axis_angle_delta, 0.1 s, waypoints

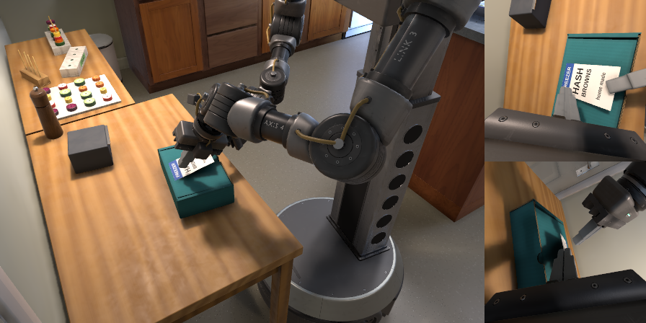R 432 -16 90, 85 49 -21, 25 0 97, 0. L 506 18 107, 42 -33 -85, -89 2 -45, 0. Base. Camera 625 727 707, -27 -71 -65, -93 37 -2

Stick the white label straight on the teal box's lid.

right position: -0.2 0.0 -0.8; rotation: 0.04 0.52 -0.86 0.6; gripper: 0.0
left position: 0.9 -2.9 -3.0; rotation: -0.73 0.64 -0.24 1.5
base: 0.0 0.0 0.0
